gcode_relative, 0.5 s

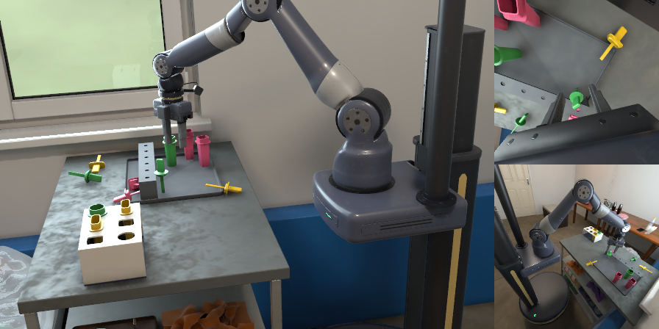R 495 -319 149, 1 1 -100, -63 78 0, 48. Base. Camera 588 1259 683, -17 -92 -36, -98 20 -4

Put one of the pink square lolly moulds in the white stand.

G91 G1 X-61.0 Y-100.7 Z1.8 A0.0 B0.1 C-14.6 S47.9
